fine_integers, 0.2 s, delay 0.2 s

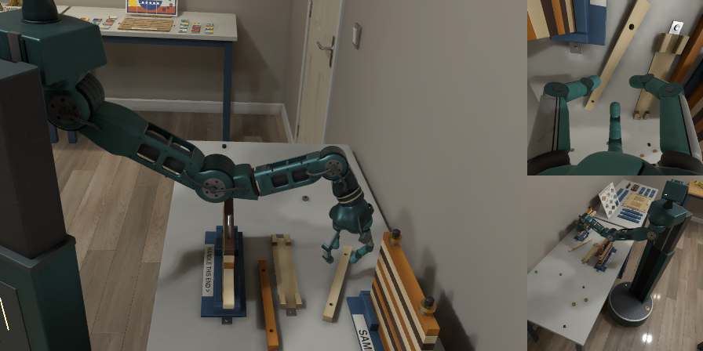R 336 -547 103, -2 9 -100, -13 99 9, 50, tips 0 -34 152, 29 17 152, -28 16 152. Base. Camera -626 -788 864, 78 37 -50, 46 -88 6
33625,-54716,10262,2102,-31220,-1364,4981,0,-3359,15230,2878,1662,15210,-2840,1639,15241,0,0,0

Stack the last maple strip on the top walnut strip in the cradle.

33429,-54834,6956,2586,-31234,-1327,4996,0,-3361,15226,2868,1698,15204,-2866,1662,15250,1,0,-1
